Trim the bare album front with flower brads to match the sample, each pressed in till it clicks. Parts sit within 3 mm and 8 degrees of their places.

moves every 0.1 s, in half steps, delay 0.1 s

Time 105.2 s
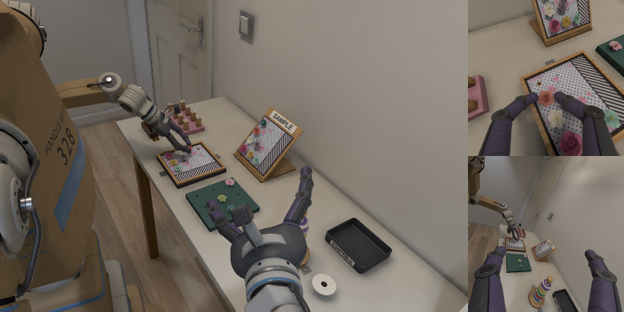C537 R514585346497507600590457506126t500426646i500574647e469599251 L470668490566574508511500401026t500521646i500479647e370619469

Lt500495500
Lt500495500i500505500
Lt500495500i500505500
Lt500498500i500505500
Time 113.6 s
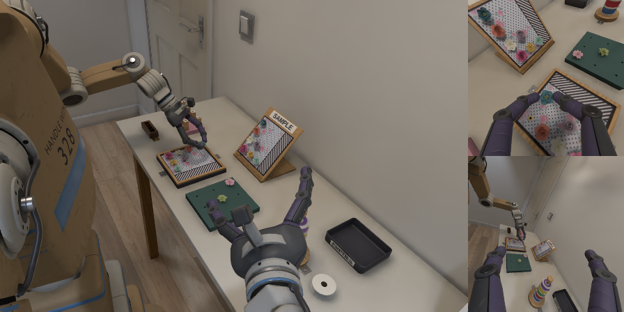C537 R514585346497507600590457506126t500426646i500574647e469599251 L481660488564574481467504406020t500519646i500482646e386613482

L480522550
L490530523
L494524504
L498512498
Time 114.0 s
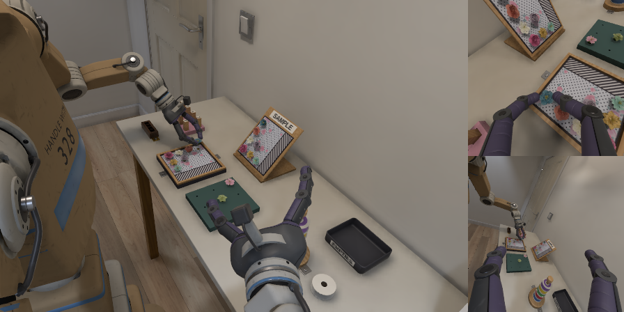C537 R514585346497507600590457506126t500426646i500574647e469599251 L478665495564574481467504406020t500519646i500482646e386612483

hold
hold
hold
L498498498500498500500
Lt500497499
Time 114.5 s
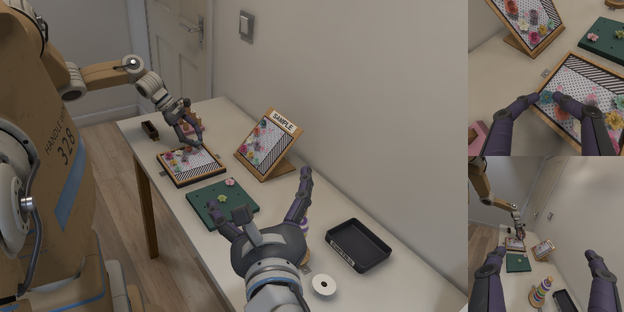C537 R514585346497507600590457506126t500426646i500574647e469599251 L478666495564574481467504406020t500519646i500482646e386612483

hold
hold
L500500500
L500502500
L500502498
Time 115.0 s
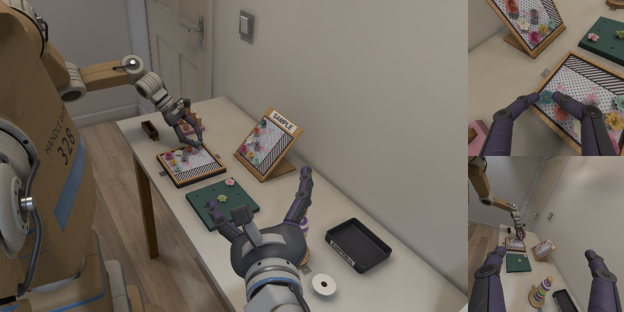C537 R514585346497507600590457506126t500426646i500574647e469599251 L478667495564574481468504405020t500519646i500482646e386612483

L498504498
L498506500
L498506500
hold
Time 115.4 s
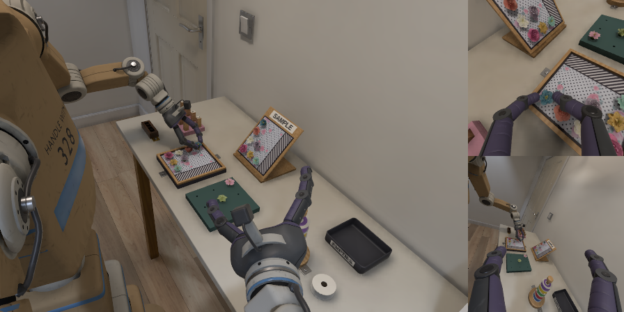C537 R514585346497507600590457506126t500426646i500574647e469599251 L478668495564574481468504405020t500519646i500482646e386613482

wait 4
Lt500499500i500501500
Lt500499500i500501500
L498498498t500502500i500498500
Lt500503500i500497500
Li500498500
hold
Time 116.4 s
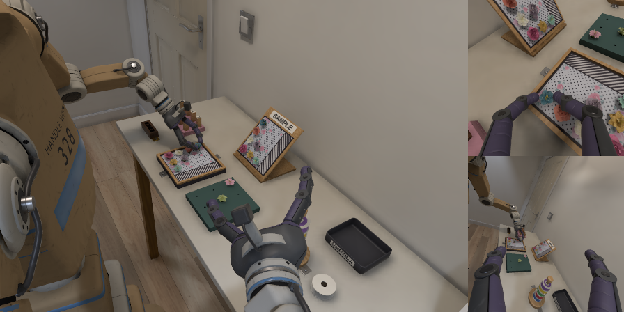C537 R514585346497507600590457506126t500426646i500574647e469599251 L478669495564574481468504405024t500521646i500480646e386613482

L498496500i500499500
L498492500
L498488500
L498488500
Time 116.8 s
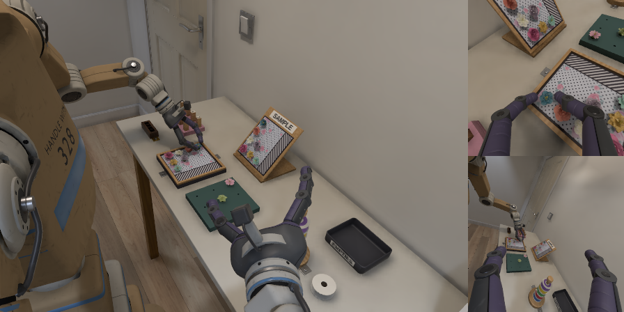C537 R514585346497507600590457506126t500426646i500574647e469599251 L478668495564574481468504405026t500522646i500479646e386612482

L498490498
hold
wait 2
L500496500t500495500i500505500
L500494500
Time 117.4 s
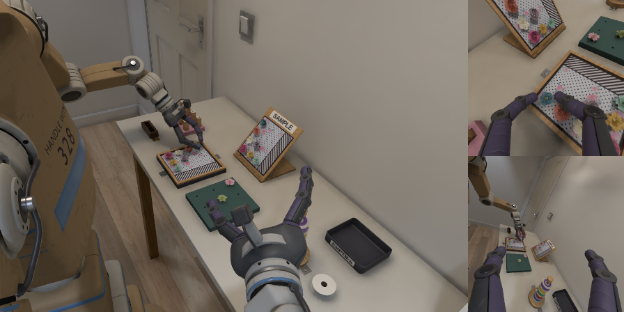C537 R514585346497507600590457506126t500426646i500574647e469599251 L478667495564574481468504405026t500522646i500479646e386612483

L498492500t500495500
L498492500t500495500i500505500
L498494500t500495500i500505500
L498494500t500495500i500505500
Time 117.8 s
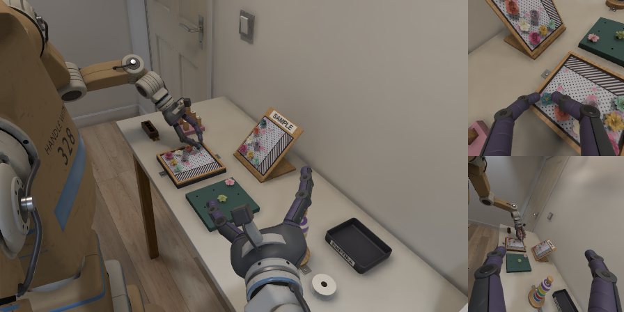C537 R514585346497507600590457506126t500426646i500574647e469599251 L478666495564574481468504405014t500515646i500484647e386612483

Lt500495500i500505500
Lt500495500i500505500
L498500498t500495500i500505500
Lt500495500i500505500
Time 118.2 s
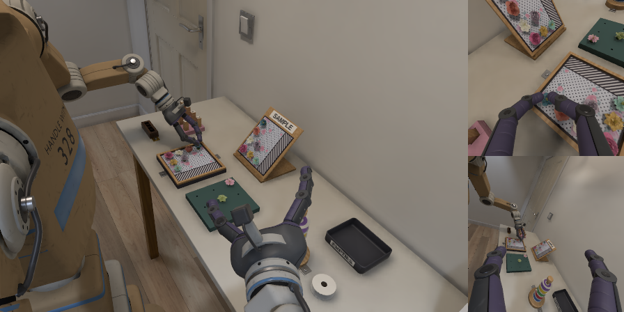C537 R514585346497507600590457506126t500426646i500574647e469599251 L478665495564574481468504405002t500509646i500490647e386612483

L498502498i500505500
L498504500t500496498i500506497
L498506500t500487493i500519490
L496508500t500491496i500512494
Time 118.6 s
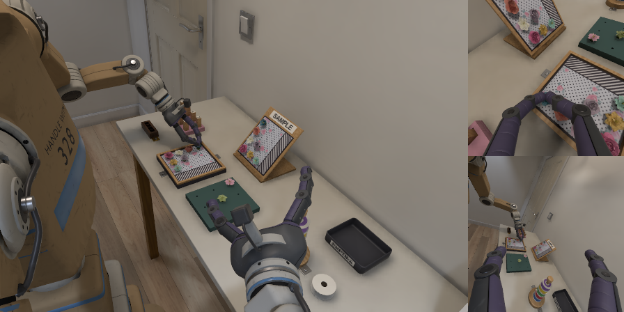C537 R514585346497507600590457506126t500426646i500574647e469599251 L478667495564574481468504405000t500506646i500493647e386612483

L494514500t500496499i500505498
L492518501t500497499
L492518503t500487494i500519491
Lt500477487i500532480
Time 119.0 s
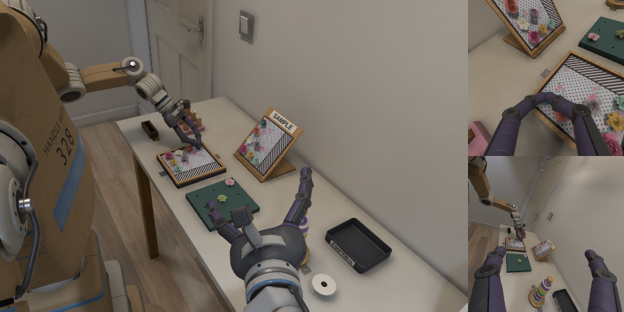C537 R514585346497507600590457506126t500426646i500574647e469599251 L478667495565573481468504405000t500505646i500493646e386612482

L492516503t500472482i500539472
hold
Lt500473483i500537473
L496508502t500482489i500527483
L498500502t500500497i500505495
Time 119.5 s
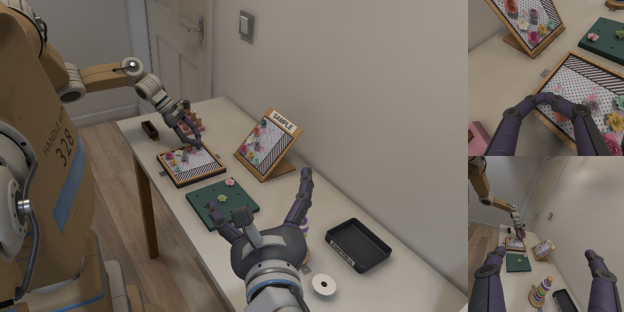C537 R514585346497507600590457506126t500426646i500574647e470599251 L478667494565573481468504405000t500504645i500495646e386612482

L498496502t500513501i500489501
L498494500t500514501i500487501
L498496498
L498500498
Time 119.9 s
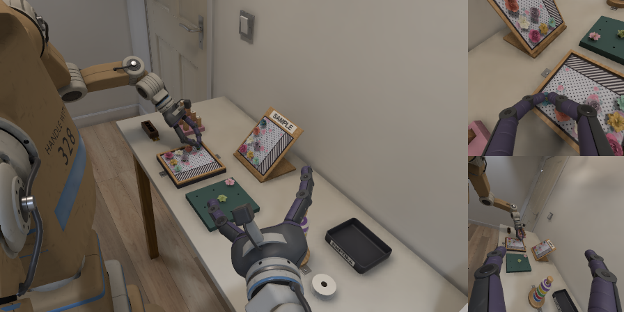C537 R514585347497507600590457506126t500426646i500574647e469599251 L478667495564574481468504405014t500516646i500486646e386612483

L498506498
L498508498
L498504500
hold
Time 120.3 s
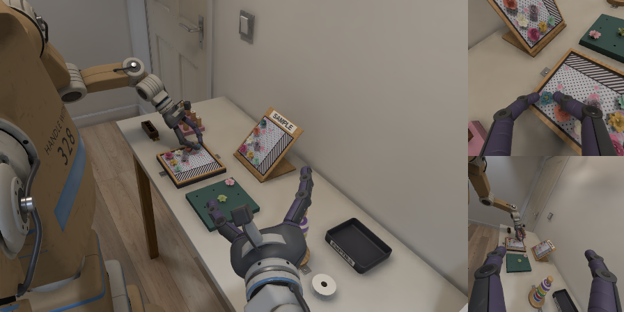C537 R514585346497507600590457506126t500426646i500574647e469599251 L478669495564574481468504405021t500519646i500482647e386613482

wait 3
Lt500495500i500505500
hold
Lt500495500i500505500
Lt500498499i500504498
Li500505498
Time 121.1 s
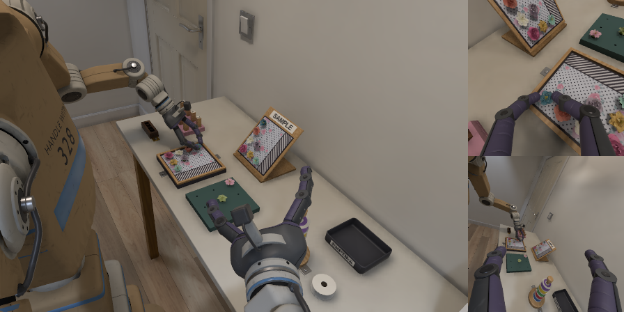C537 R514585346497507600590457506126t500426646i500574647e469599251 L478669495564574481468504405017t500517646i500483647e386613482

hold
L498498498500502500500
L498498498500508500500i500504499
L500496500500516500500
L498496502500518500500t500497499
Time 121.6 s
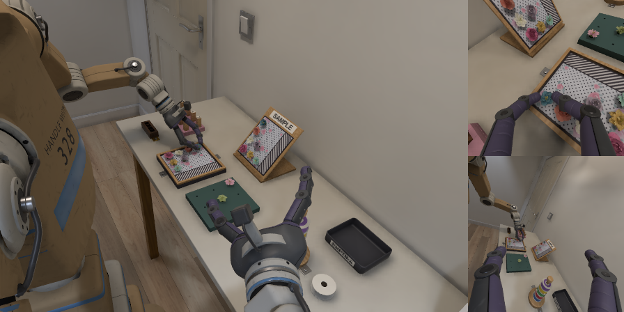C537 R514585346497507600590457506126t500426646i500574647e469599251 L478668495563574477462504408016t500517646i500484647e388611484

L498494502500516500500
L498496500500510500500t500497499
Li500503499
hold
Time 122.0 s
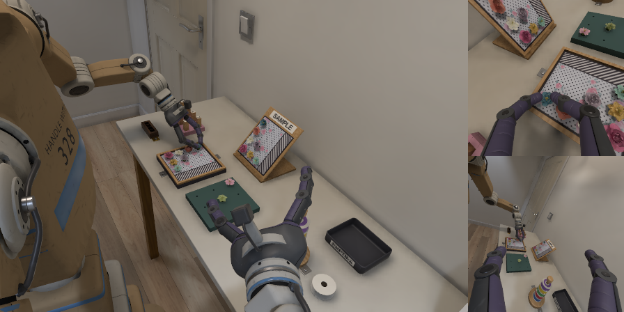C537 R514585346497507600590457506126t500426646i500574647e469599251 L478668495561574473455504411011t500514645i500487646e391609486

hold
L498478500t500504502i500496501
L498456500t500526507i500474506e493484515
L494428502t500550504i500449504e482466531
L488410503t500551499i500445499e473446544
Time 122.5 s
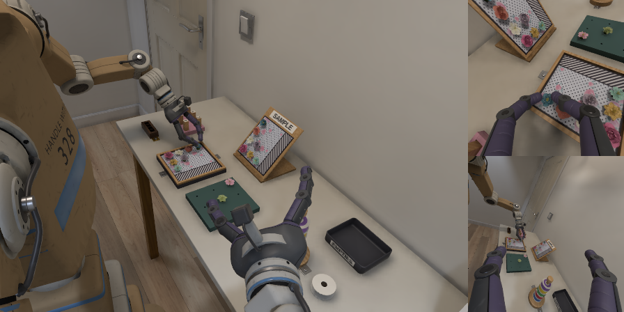C537 R514585346497507600590457506126t500426646i500574647e469599251 L478662495561574473455504411036t500528650i500475650e388605490

L473404510i500460495e460430549
L455404517t500518495e449422546
L441412522e441418539
L442422524i500497499e444424526
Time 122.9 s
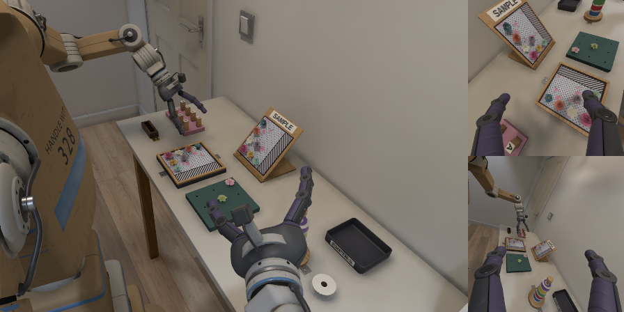C537 R514585346497507600590457506126t500426646i500574647e469600251 L471642498561575474456505410126t500573647i500428647e377589499

L453440518
L467456512t500499500
L482478505t500499500
hold
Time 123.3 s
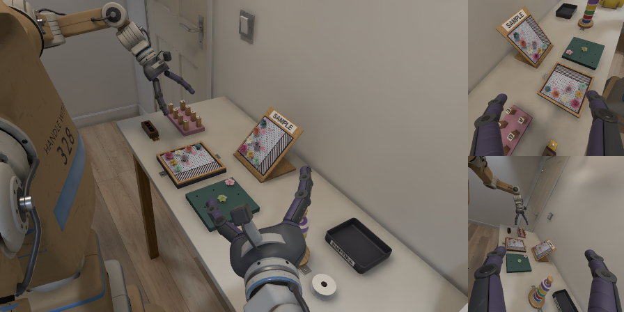C537 R514585346497507600590457506126t500426646i500574647e469599251 L462631502561574473455504411126t500575646i500426647e370581501

hold
hold
L498496498
hold
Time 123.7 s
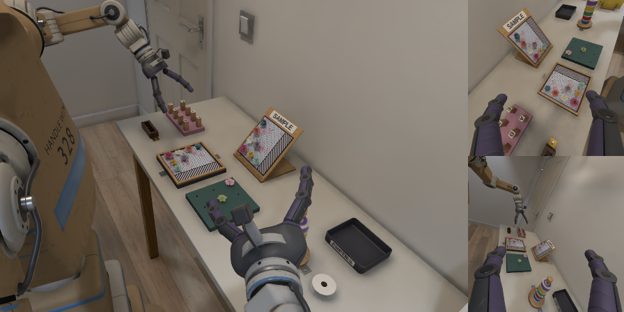C537 R514585346497507600590457506126t500426646i500574647e469599251 L462631502561574473455504411126t500574646i500426647e370581501

hold
hold
hold
hold
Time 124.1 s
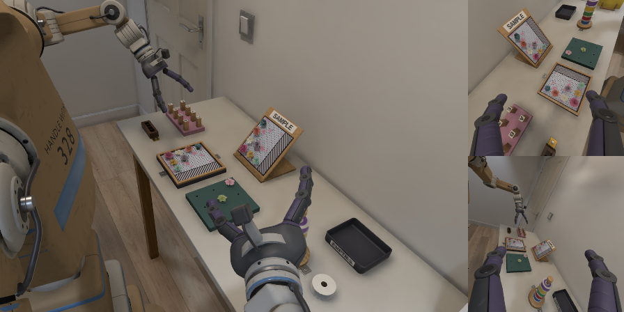C537 R514585346497507600590457506126t500426646i500574647e469599251 L462631502561574473455504411126t500574646i500426647e370581501

hold
hold
hold
hold
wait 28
done
